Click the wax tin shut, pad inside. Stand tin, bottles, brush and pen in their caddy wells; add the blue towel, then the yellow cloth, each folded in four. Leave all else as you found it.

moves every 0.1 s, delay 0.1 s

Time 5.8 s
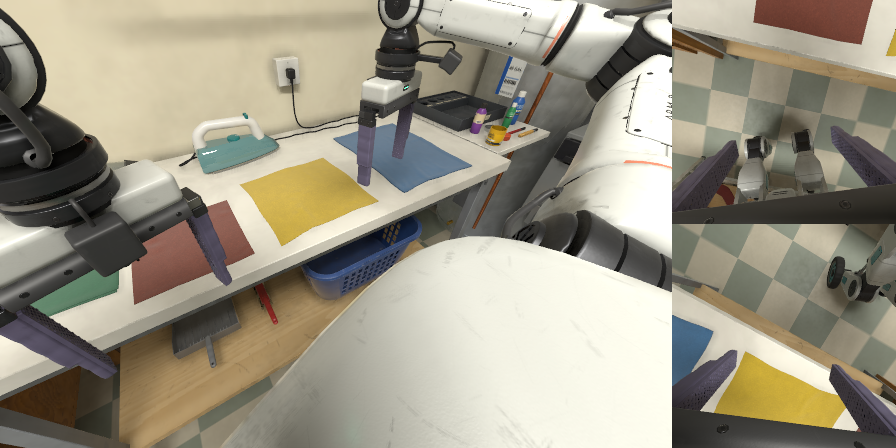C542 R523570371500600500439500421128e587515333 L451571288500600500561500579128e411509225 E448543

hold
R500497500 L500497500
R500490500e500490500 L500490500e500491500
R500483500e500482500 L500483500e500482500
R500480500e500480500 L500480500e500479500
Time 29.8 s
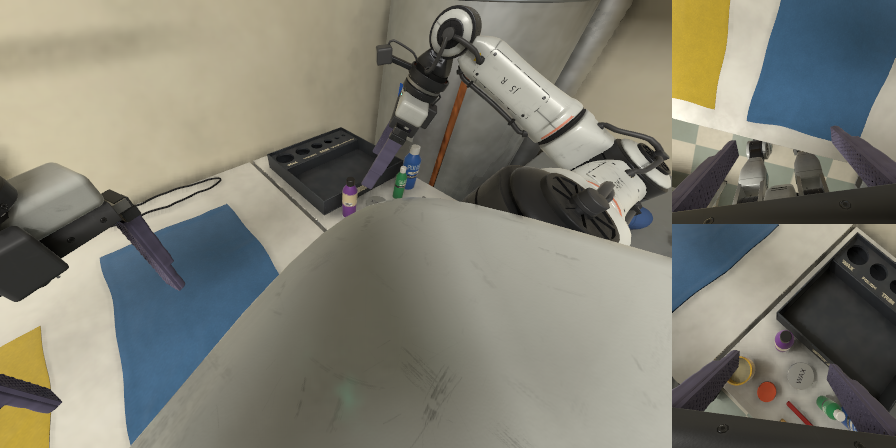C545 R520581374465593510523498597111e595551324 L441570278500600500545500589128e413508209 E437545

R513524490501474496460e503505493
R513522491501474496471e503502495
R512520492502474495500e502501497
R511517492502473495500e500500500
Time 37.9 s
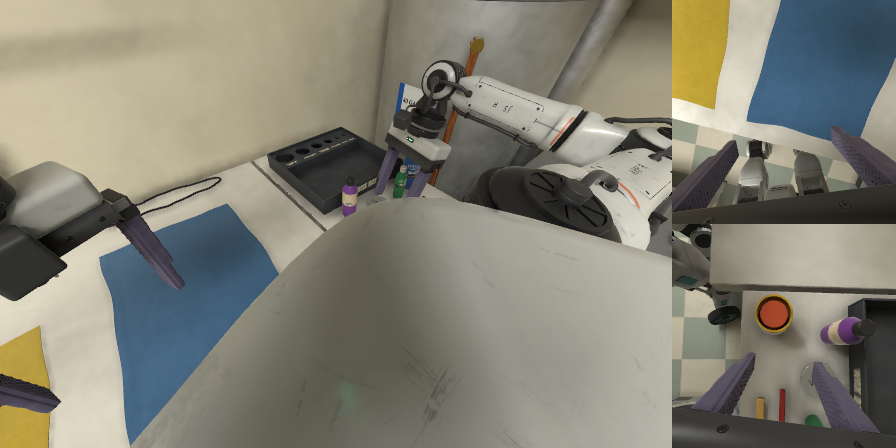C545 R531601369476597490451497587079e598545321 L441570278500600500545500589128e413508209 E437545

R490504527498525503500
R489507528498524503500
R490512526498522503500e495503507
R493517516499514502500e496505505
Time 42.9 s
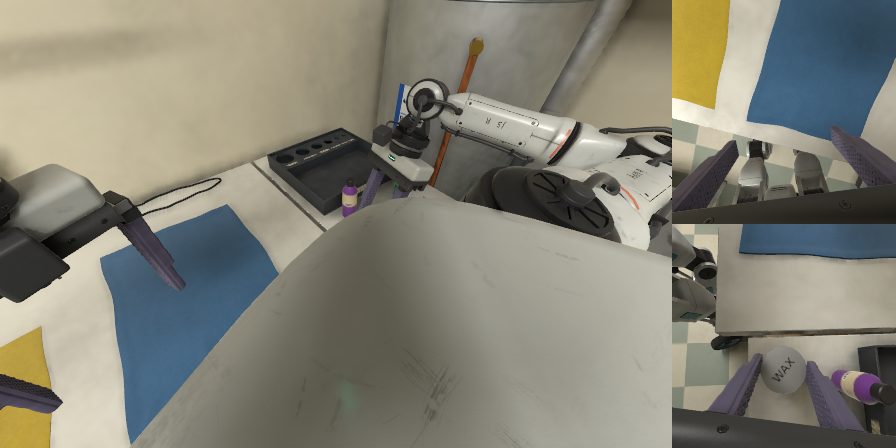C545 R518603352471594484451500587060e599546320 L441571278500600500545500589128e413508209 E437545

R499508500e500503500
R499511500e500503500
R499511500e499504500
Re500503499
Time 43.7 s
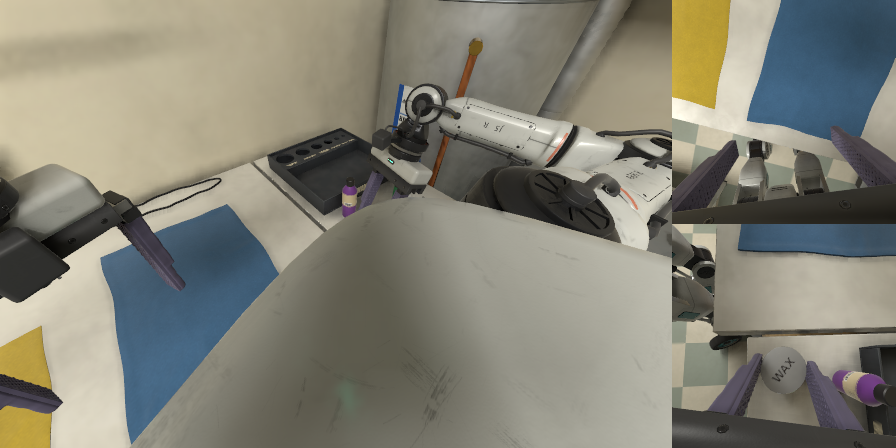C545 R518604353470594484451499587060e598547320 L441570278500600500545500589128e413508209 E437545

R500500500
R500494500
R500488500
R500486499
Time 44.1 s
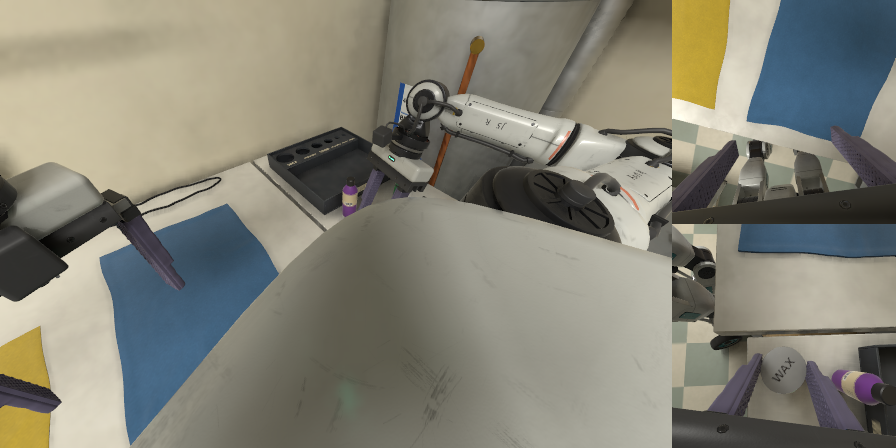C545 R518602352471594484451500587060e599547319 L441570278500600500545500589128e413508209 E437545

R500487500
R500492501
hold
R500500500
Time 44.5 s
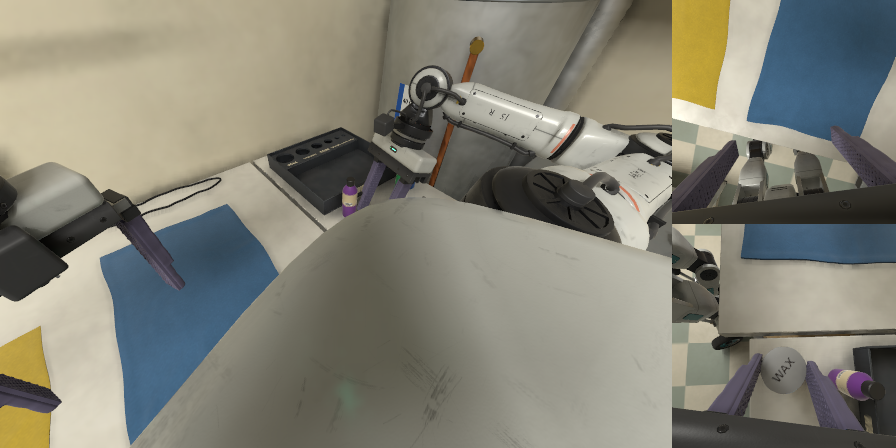C545 R518598352471594484451500587060e598546320 L441570278500600500545500589128e413508209 E437545

hold
R500498500
R497488501500501500500
R492478504500503500500e494500510
R477476510500509500500e486497522
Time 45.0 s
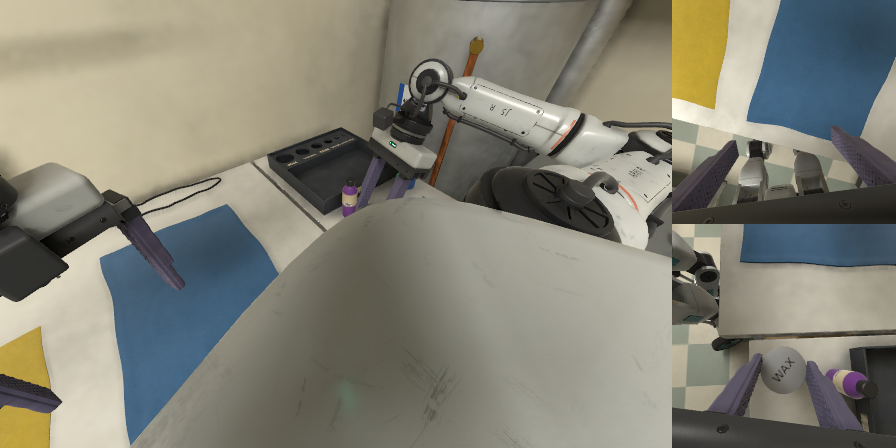C545 R517595353471594484452500588060e598546321 L441570278500600500545500589128e413508209 E437545

R462479517499514500500e478491533
R455484520500517500500e475489534
R453486521501518501500e472490532
R453487522501518501500
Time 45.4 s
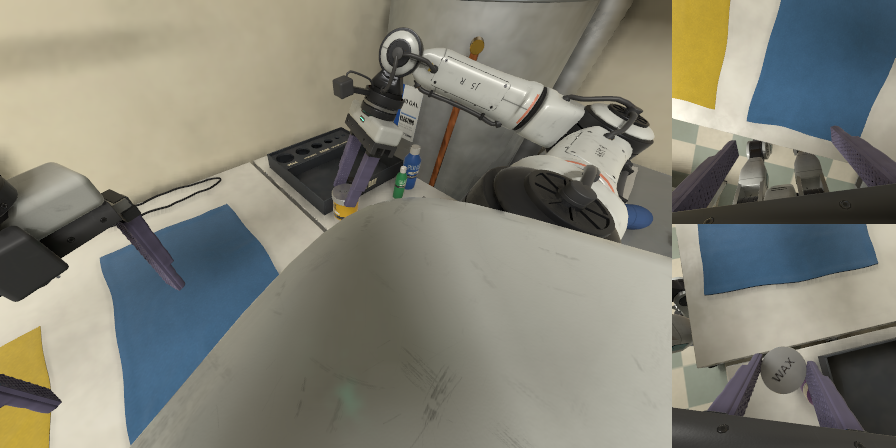C545 R501586360468594490472501596060e589543333 L441570278500600500545500589128e413508209 E437545

R453488524500519501500
R455489527500520501500
R457491531501520501500
R462493536501520500500
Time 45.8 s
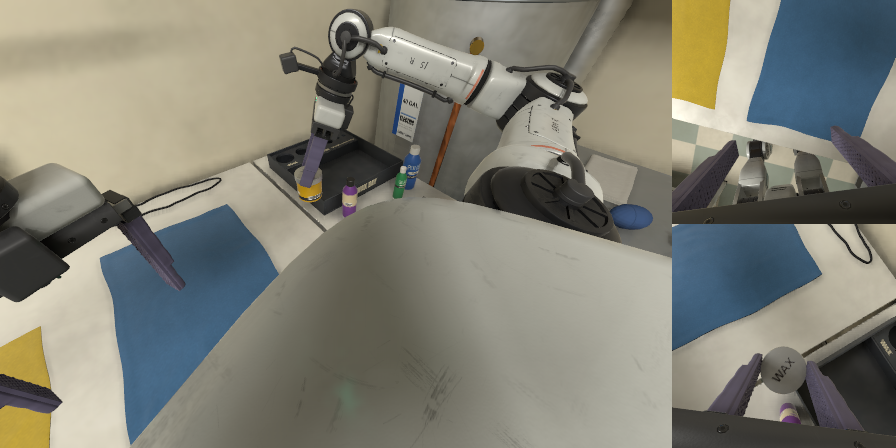C545 R480581371466594499501501600060e574537347 L441570278500600500545500589128e413508209 E437545

R466495541501521500500
R472498546501522501500
R477501550501521501500
R484503552501520500500
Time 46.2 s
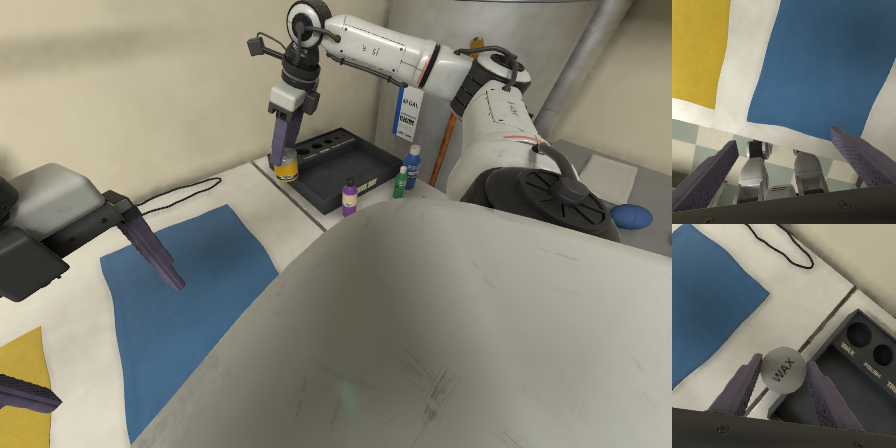C545 R466580390468594510533501594060e557533355 L441570278500600500545500589128e413508209 E437545

R488506553502520500500
R492507554502520500500e470495505
R494507555502519500500e466492504
R495506555502518500500e462495502
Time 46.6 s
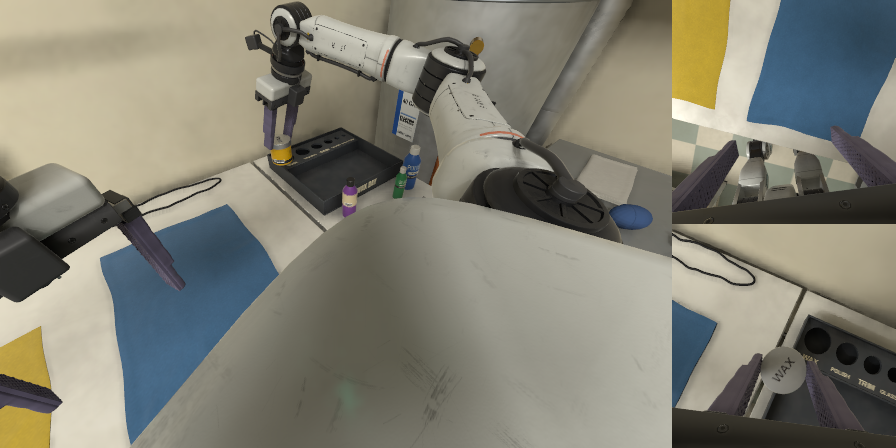C545 R460582412473594519559501581060e542531358 L441570278500600500545500589128e413508209 E437545

R495507552501518500500
R497511538501514500500
R499512524502508500500
R502507513502504500500
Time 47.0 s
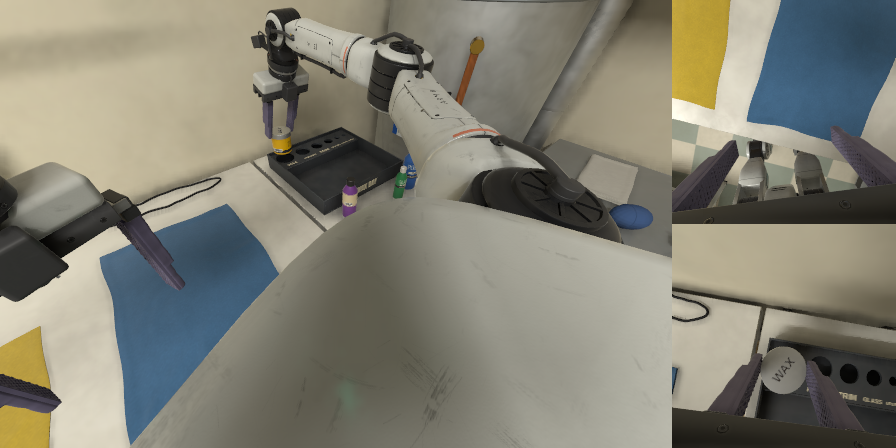C545 R457586431478594524576501565060e523530358 L441570278500600500545500589128e413508209 E437545

hold
hold
hold
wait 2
R500506500
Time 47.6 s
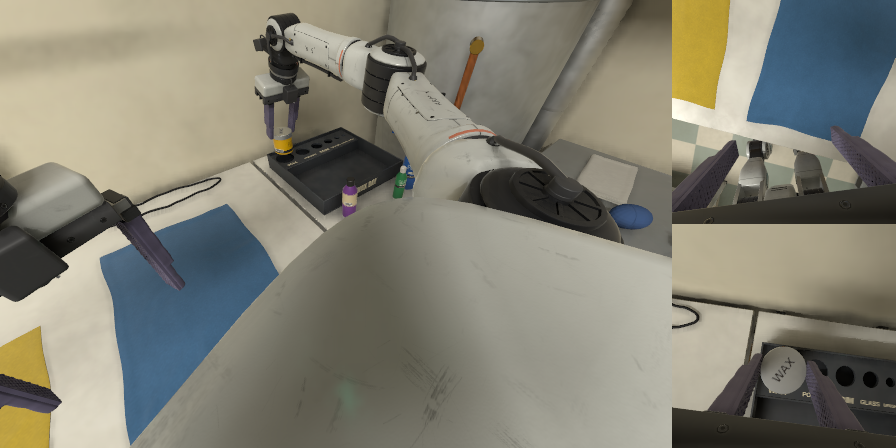C545 R458588433478594526577500563060e521531358 L441570278500600500545500589128e413508209 E437545

R500513500
R500514500
R500511499
R500509499
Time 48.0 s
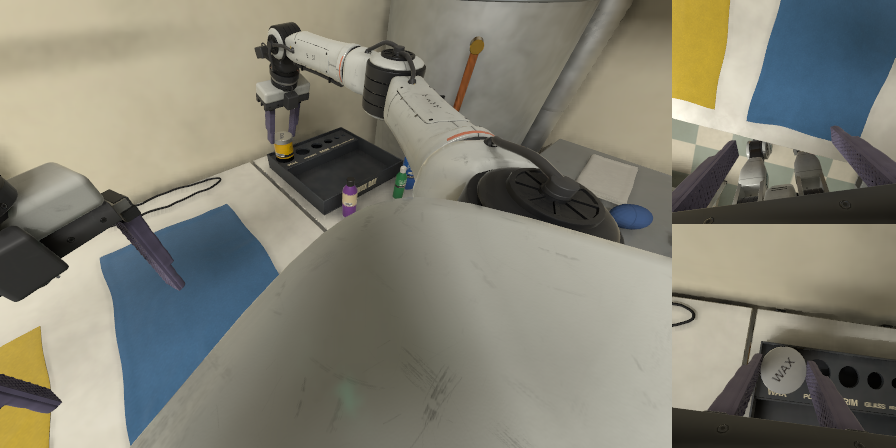C545 R458592433478594526577500563060e521532358 L441570278500600500545500589128e413508209 E437545

R500509500
R500513500
R499516500
R500517500
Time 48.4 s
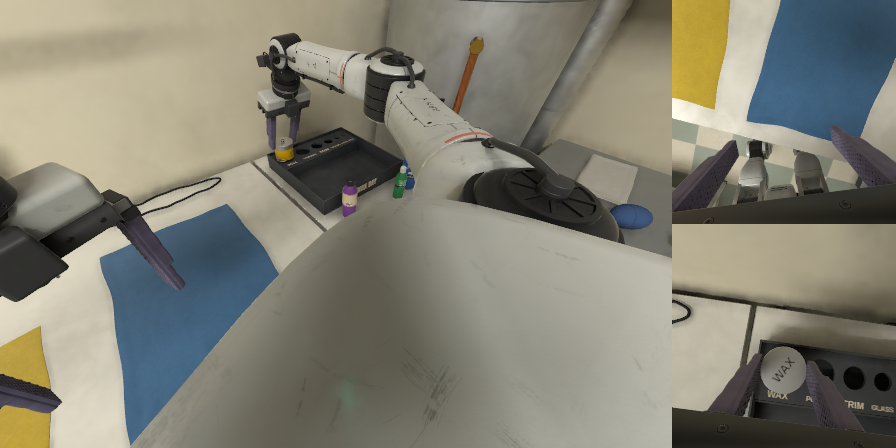C545 R458597433478594526577500563060e521534359 L441570278500600500545500589128e413508209 E437545

R500514500
R500508500
hold
hold
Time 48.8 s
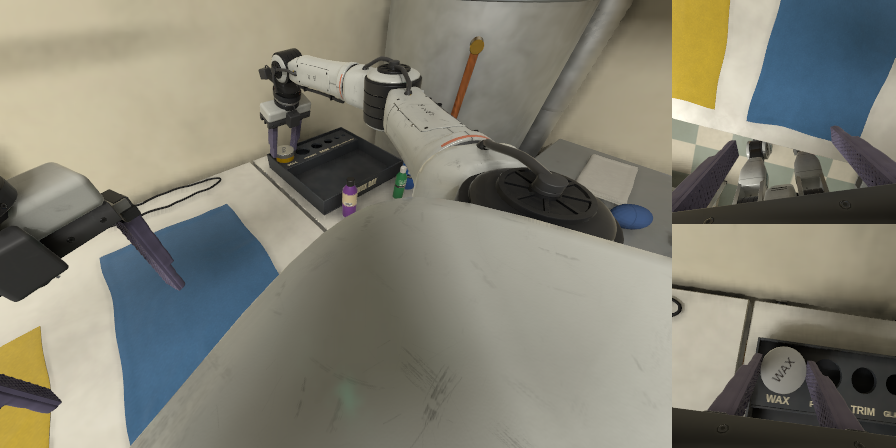C545 R457603433478594526577500563060e521537358 L441570278500600500545500589128e413508209 E437545

hold
R500501500500500500510
R500501500500500500506
hold
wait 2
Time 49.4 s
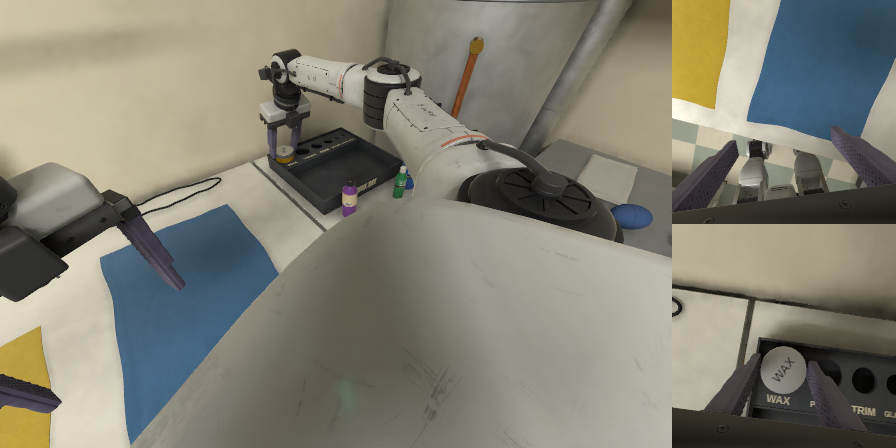C545 R457603433478594526577500563066e521537359 L441570278500600500545500589128e413508209 E437545

hold
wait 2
R503487497
R507474494500500500494
R516465490
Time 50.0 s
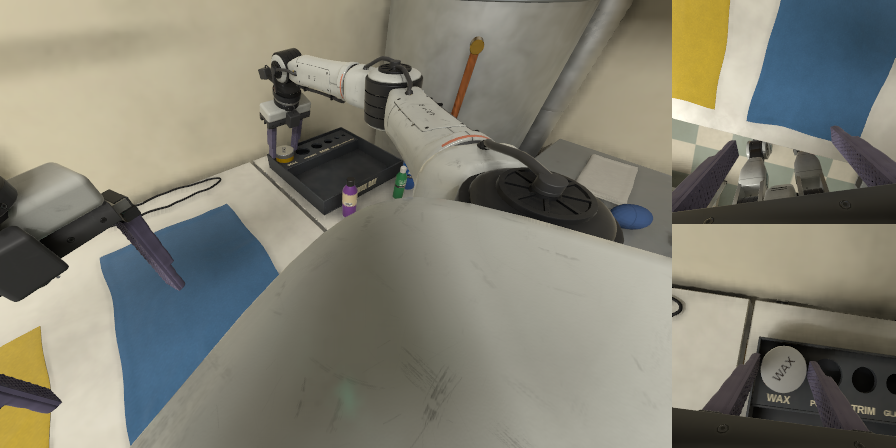C545 R458601432478594526577500563066e523536359 L441570278500600500545500589128e413508209 E437545

R526465487500500500500
R538476488501500501500
R548490489502500502500
R552497489501500502500
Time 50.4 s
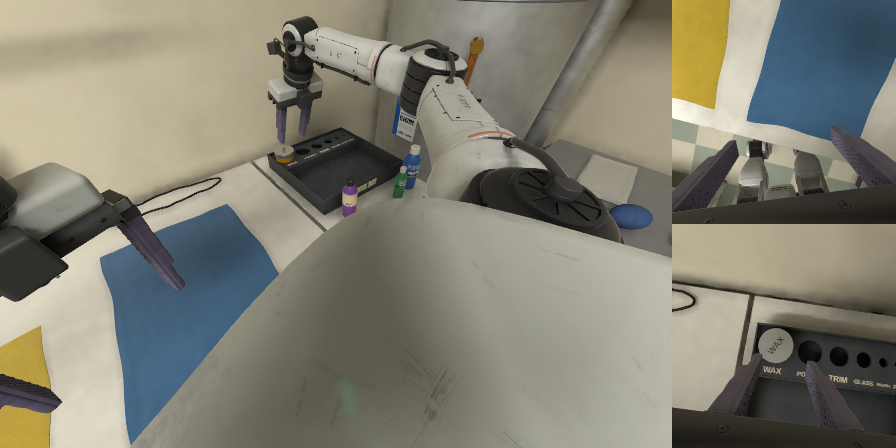C545 R469587428478593528577500563060e540532359 L441570278500600500545500589128e413508209 E437545

R553497489501500502500
R552497488501500501500
R553498488501500501500
R553498489502499502500e544508474
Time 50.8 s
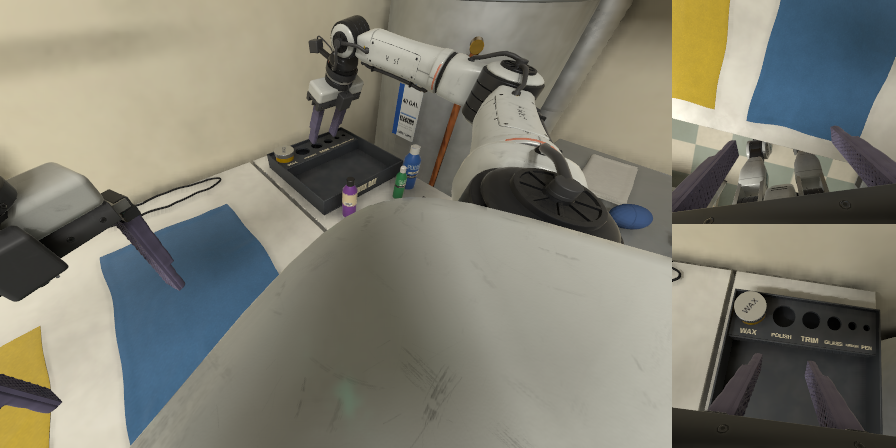C545 R492586423475592531578500563060e564535352 L441570278500600500545500589128e413508209 E437545

R552498489502499502500e541510472
R552498489501500502500e536512471
R552497489501500501500
R552498489502500501500
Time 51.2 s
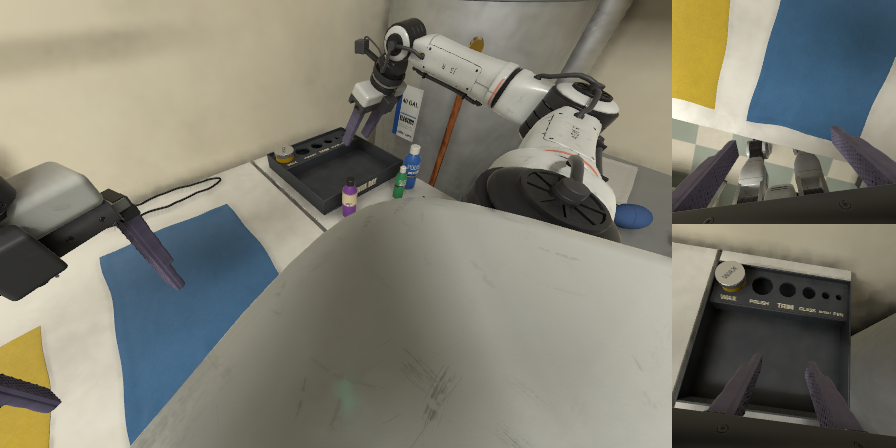C545 R515585418472590534577500564060e583539340 L441570278500600500545500589128e413508209 E437545

R552498489502500502500
R551497489501500502500e523511468
R549497489501500501500e517512473
R540498491501500501500
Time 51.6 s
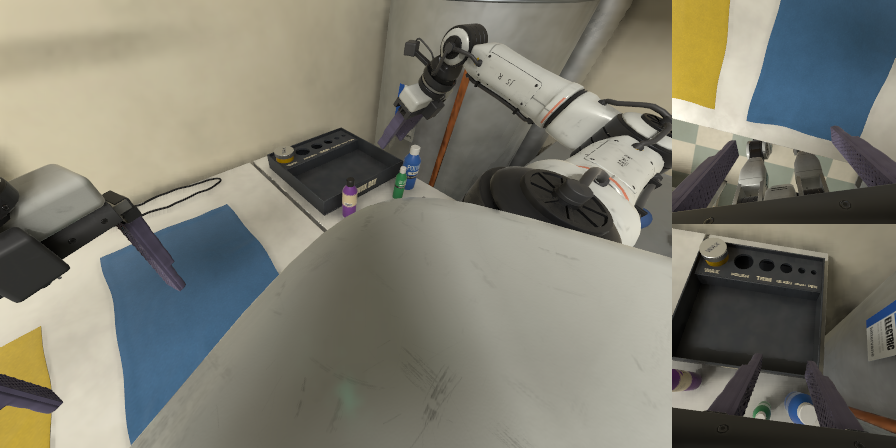C545 R539584413469588537577500564060e595544325 L441571278500600500545500589128e413508209 E437545

R529498494501500501500
R515499497
hold
hold
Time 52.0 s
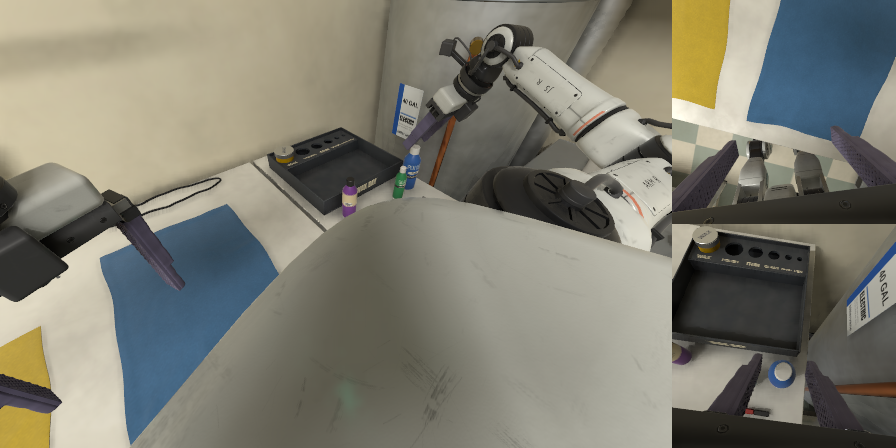C545 R552582410468586538577500564060e600546318 L441570278500600500545500589128e413508209 E437545

hold
hold
R500510500
R500521501
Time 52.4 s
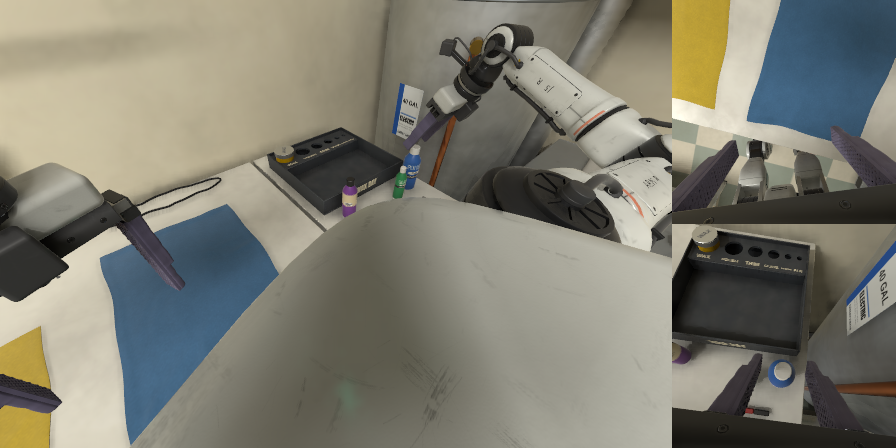C545 R552583410468587538577500564060e600546318 L441570278500600500545500589128e413508209 E437545

R501527501e501509495
R501529500e501511494
R500526499
R500521500
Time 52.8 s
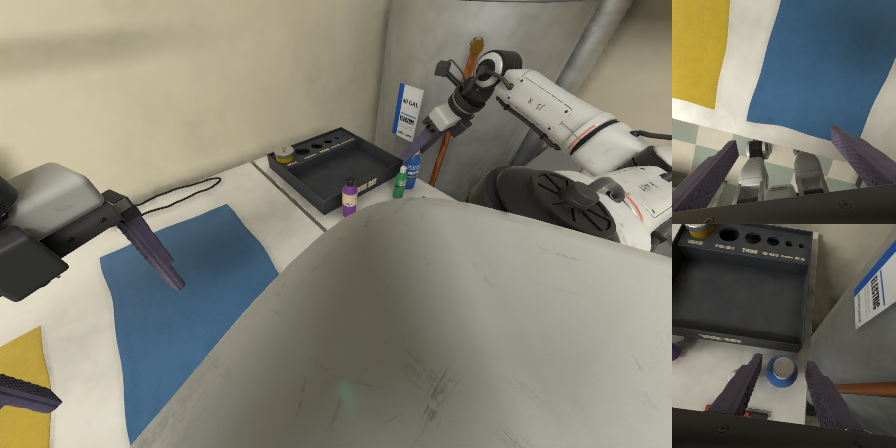C545 R552594411468587538577500564060e600549316 L441570278500600500545500589128e413508209 E437545

R500512500
hold
hold
R500500500500500500460
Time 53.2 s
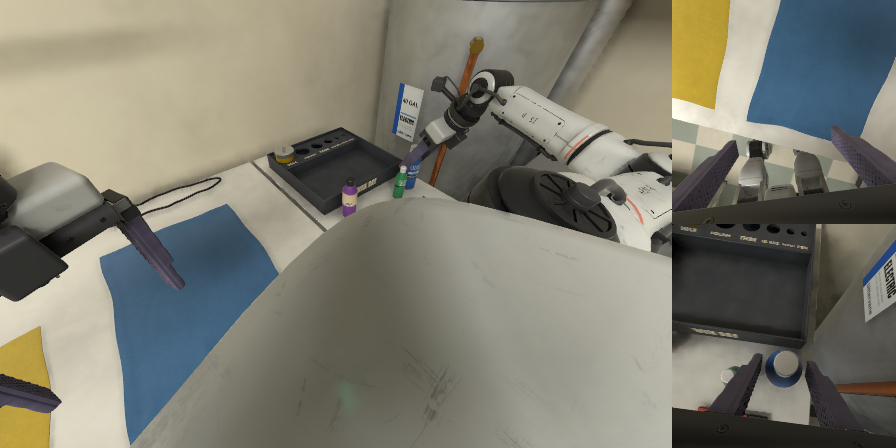C545 R552599411468587538577500564060e600550315 L441570278500600500545500589128e413508209 E437545

R500500500500500500460
R500500500500500500460
R500500500
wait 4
R500500500500500500490
R500500500500500500490
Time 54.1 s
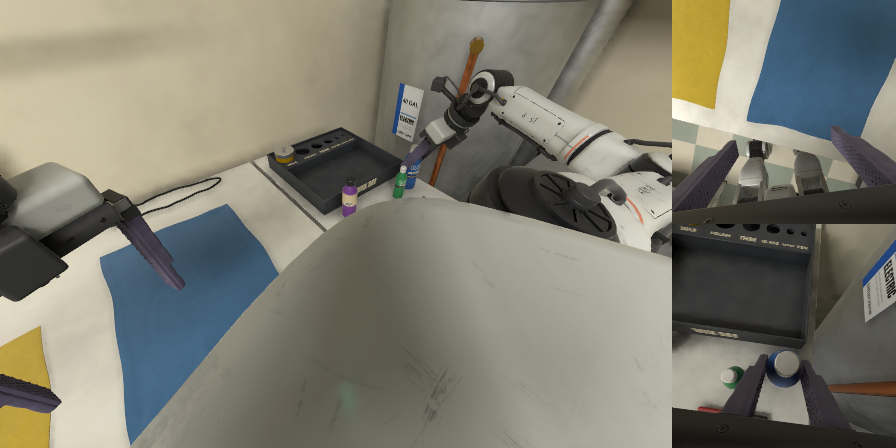C545 R552599411468587538577500564045e600550315 L441570278500600500545500589128e413508209 E437545

R500500500500500500490
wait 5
R500488500
R499474500
R493462502e496492511
R486458506
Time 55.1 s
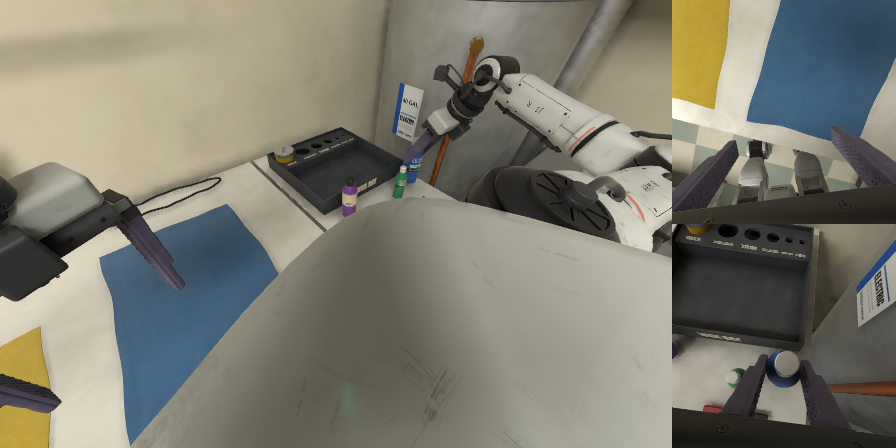C545 R552592411468587538577500564045e600548316 L441570278500600500545500589128e413508209 E437545

R472471512
R458488517
R452497520e479494531
R452499520
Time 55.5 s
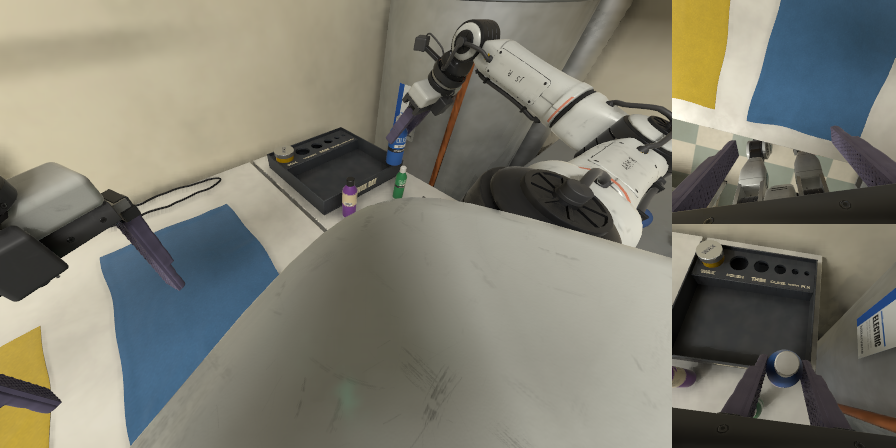C545 R537582416468587538577500564045e595543326 L441570278500600500545500589128e413508209 E437545

R452497520
R452498520
R452499520
R453499520
